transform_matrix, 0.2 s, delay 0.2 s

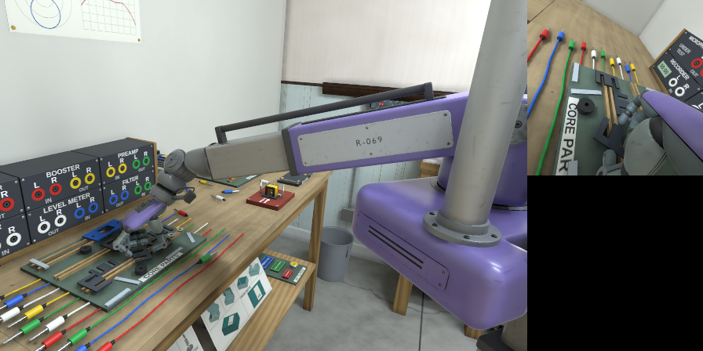R 434 548 16, -10 0 -100, -20 98 2, 22, tips 17 19 106, 16 77 106, 6 36 87, -8 31 78, -18 32 70. Base. Camera -312 568 466, 87 -37 -32, -38 -92 5
matrix: -0.976 -0.196 -0.097 0.434 -0.196 0.981 -0.001 0.548 0.096 0.018 -0.995 0.016; gripper: 0.022; thumb: 0.017 0.019 0.106; index: 0.016 0.077 0.106; middle: 0.006 0.036 0.087; ring: -0.008 0.031 0.078; little: -0.018 0.032 0.070
base: 0.000 0.000 0.000

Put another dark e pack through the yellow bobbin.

matrix: -0.976 -0.196 -0.097 0.434 -0.196 0.981 -0.001 0.548 0.096 0.018 -0.995 0.039; thumb: 0.016 0.019 0.106; index: 0.016 0.077 0.105; ring: -0.008 0.031 0.077; little: -0.018 0.032 0.071
